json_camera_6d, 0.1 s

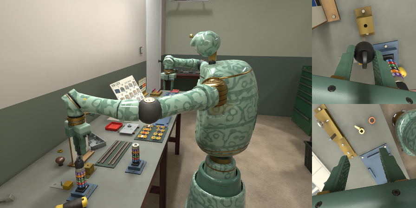R 94 -117 1563, -1 95 30, 88 15 -45, 50. L -310 187 827, 0 95 31, 79 19 -58, 30. Base. Camera 558, 0 -95 -30
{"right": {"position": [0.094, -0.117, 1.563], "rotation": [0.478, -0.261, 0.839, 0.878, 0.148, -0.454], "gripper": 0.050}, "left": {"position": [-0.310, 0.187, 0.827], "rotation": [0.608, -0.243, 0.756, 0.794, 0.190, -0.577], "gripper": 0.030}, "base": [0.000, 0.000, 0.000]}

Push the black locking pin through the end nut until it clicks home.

{"right": {"position": [0.095, -0.116, 1.563], "rotation": [0.478, -0.261, 0.839, 0.878, 0.148, -0.454], "gripper": 0.050}, "left": {"position": [-0.285, 0.149, 0.823], "rotation": [0.581, -0.253, 0.774, 0.814, 0.182, -0.551], "gripper": 0.000}, "base": [0.000, 0.000, 0.000]}
